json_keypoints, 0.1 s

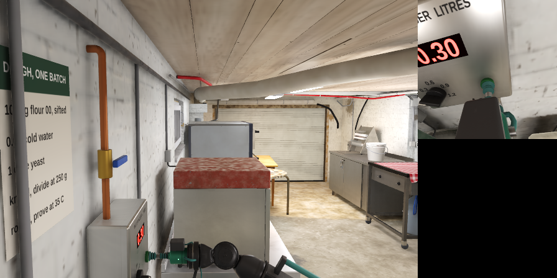R 222 950 1341, 0 100 0, 100 0 0, 40. Camera -608 809 1713, 100 -1 -9, -1 -100 0
{"arm": {"points": [221.9, 829.8, 1340.7, 191.6, 949.7, 1340.6, 251.6, 949.9, 1340.7]}}

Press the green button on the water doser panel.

{"arm": {"points": [221.3, 845.2, 1340.6, 191.0, 965.1, 1340.4, 251.0, 965.2, 1340.4]}}
